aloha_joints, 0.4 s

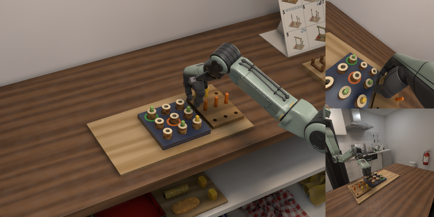R joints -22 6 106 -16 -78 25, 583 167 96, 0 0 -100, 100 -7 0, 10, tips 19 36 149, 21 77 150, 8 53 84, -13 49 76. Torso joints 744. Camera -551 975 1174, 66 -41 -63, -50 -87 3
[-0.391, 0.098, 1.842, -0.280, -1.355, 0.440, 0.09, 0.019, 0.036, 0.149, 0.021, 0.077, 0.150, 0.008, 0.053, 0.084, -0.013, 0.049, 0.076, 0.744]

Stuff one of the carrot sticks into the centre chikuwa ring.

[-0.249, 0.065, 1.875, -0.167, -1.315, 0.260, 0.10, 0.019, 0.035, 0.149, 0.021, 0.077, 0.150, 0.007, 0.053, 0.088, -0.013, 0.048, 0.079, 0.744]
